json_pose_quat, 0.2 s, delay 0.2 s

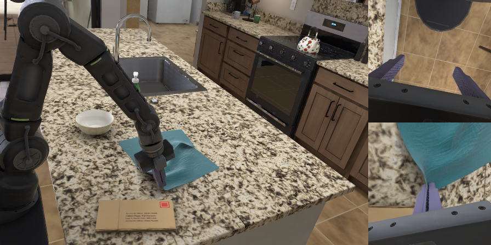R 28 -581 36, 2 -28 -96, 7 -96 28, 2. L 387 -59 214, 0 0 -100, 0 100 0, 110. Camera -646 -221 697, 74 -46 -49, -46 -88 13
{"right": {"position": [0.028, -0.581, 0.036], "rotation": [0.141, 0.989, 0.038, 0.002], "gripper": 0.002}, "left": {"position": [0.387, -0.059, 0.214], "rotation": [0.001, 0.000, -1.000, -0.001], "gripper": 0.110}}

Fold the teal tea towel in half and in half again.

{"right": {"position": [0.027, -0.571, 0.024], "rotation": [0.204, 0.979, 0.026, 0.003], "gripper": 0.005}, "left": {"rotation": [0.000, 0.000, -1.000, 0.000]}}
